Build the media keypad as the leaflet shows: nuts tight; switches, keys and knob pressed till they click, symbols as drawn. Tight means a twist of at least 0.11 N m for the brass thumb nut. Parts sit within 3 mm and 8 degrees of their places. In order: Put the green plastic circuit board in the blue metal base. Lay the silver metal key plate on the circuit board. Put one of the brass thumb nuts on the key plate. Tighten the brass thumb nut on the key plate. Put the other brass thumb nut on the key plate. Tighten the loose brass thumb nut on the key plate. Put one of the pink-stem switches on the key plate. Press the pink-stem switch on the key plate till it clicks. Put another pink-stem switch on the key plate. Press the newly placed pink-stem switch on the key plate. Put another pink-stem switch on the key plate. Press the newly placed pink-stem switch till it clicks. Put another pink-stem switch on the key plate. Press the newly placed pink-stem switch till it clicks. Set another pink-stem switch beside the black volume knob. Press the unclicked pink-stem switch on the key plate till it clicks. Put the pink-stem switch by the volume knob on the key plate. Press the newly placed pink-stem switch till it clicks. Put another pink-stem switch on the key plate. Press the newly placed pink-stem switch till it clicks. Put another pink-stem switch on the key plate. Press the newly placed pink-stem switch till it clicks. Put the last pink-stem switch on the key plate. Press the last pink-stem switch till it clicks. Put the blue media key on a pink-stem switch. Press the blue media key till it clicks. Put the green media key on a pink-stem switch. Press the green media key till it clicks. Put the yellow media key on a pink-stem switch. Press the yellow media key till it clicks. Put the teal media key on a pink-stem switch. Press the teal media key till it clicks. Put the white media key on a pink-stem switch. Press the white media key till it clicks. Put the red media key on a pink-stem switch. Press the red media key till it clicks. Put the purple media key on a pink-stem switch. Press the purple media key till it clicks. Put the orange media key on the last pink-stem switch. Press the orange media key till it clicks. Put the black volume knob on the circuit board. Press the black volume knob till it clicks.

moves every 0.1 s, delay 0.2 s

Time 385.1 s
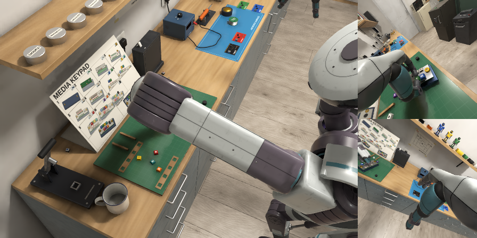C551 R625674537500600500414500552119t521486652i530630654m506630655e748655483 L510762472505599508440510421004t524461634i527427636m509445581e493633369

Li499494500m500500507
Lt500502500m500500508
Lm500500506
L500499500t500499500m500500504
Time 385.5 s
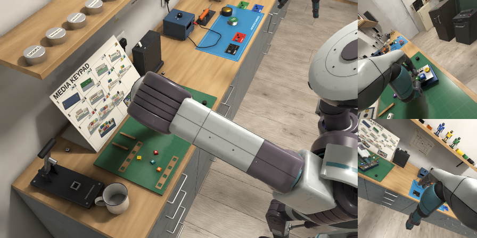C551 R625674537500600500414500552119t521486652i530630654m506630655e748655483 L510763472505599508440510421010t524464633i527422636m509446586e493633369

L499495499m500500503e499500497
L498491498499501500500e500496494
L494492493498502501500e500495493
L491497489497503502500e499498494
